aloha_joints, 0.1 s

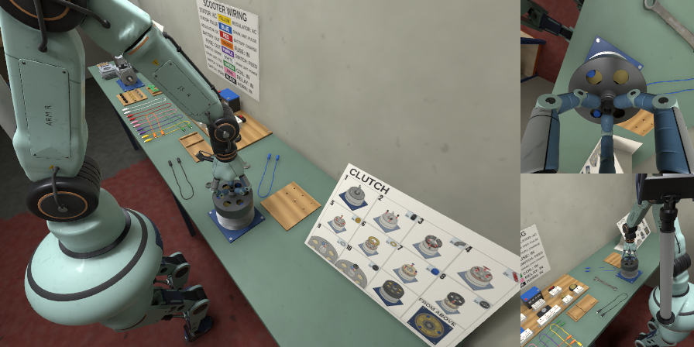R joints 16 11 132 4 31 -20, 324 -97 150, -1 0 -100, 100 1 -1, 22, tips 0 -19 132, 16 9 133, -16 9 133. Torso joints 289. Base. Camera 109 -535 736, 41 55 -73, 79 -61 -2
[0.283, 0.199, 2.296, 0.073, 0.538, -0.352, 0.15, 0.000, -0.019, 0.132, 0.016, 0.009, 0.133, -0.016, 0.009, 0.133, 0.289, 0.000, 0.000, 0.000]

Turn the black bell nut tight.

[0.280, 0.199, 2.295, 0.063, 0.538, -0.819, 0.15, 0.000, -0.019, 0.132, 0.016, 0.009, 0.132, -0.016, 0.009, 0.132, 0.289, 0.000, 0.000, 0.000]
